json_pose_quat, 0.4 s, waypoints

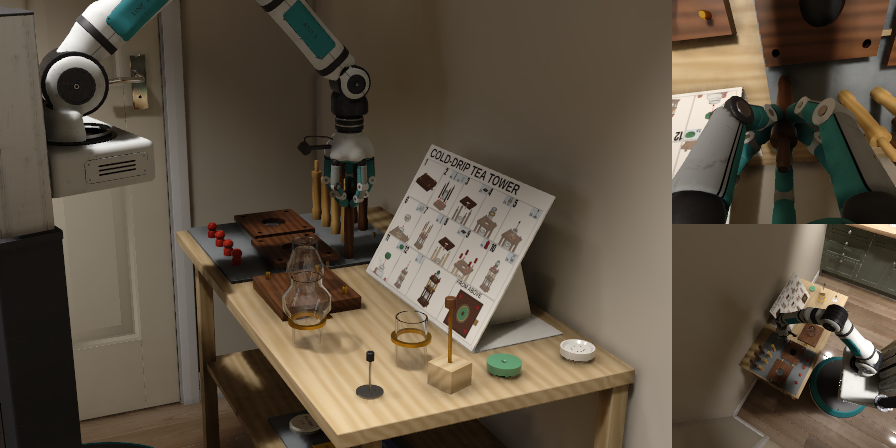R 588 -157 144, 0 0 -100, 96 26 0, 17, tips 0 -16 146, 15 -5 146, 10 13 145, -10 14 146, -16 -5 146. Base. Camera -603 -1648 715, 58 75 -31, 79 -61 0
{"arm": {"position": [0.588, -0.157, 0.144], "rotation": [0.000, -0.607, -0.795, 0.000], "gripper": 0.017, "thumb": [0.000, -0.016, 0.146], "index": [0.015, -0.005, 0.146], "middle": [0.010, 0.013, 0.145], "ring": [-0.010, 0.014, 0.146], "little": [-0.016, -0.005, 0.146]}, "base": [0.000, 0.000, 0.000]}

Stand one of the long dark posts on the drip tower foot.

{"arm": {"position": [0.582, -0.160, 0.182], "rotation": [0.000, -0.608, -0.794, 0.000], "gripper": 0.002, "thumb": [0.000, 0.003, 0.134], "index": [-0.011, 0.003, 0.127], "middle": [-0.006, -0.008, 0.127], "ring": [0.005, -0.008, 0.127], "little": [0.011, 0.004, 0.126]}}
